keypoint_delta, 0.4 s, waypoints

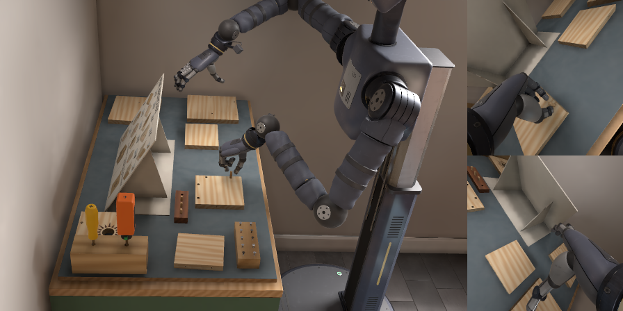R -47 886 1749, 0 100 0, -87 0 -50, 96, tips 15 -37 107, 21 129 107, 4 130 109, -13 130 104, -31 125 83. L 71 1024 1464, 0 100 0, 94 0 -34, 6, tips 15 -31 125, 15 -62 126, 7 -43 74, -10 -40 66, -22 -39 58. Base. Camera 1093, 4 55 83, 100 -8 0

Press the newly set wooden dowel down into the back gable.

R500500500t500500500i500500500m500499500r500500500l500500500 L514493496504500499496500502t500500500i500500500m500500500r500500500l501500501 B500500500
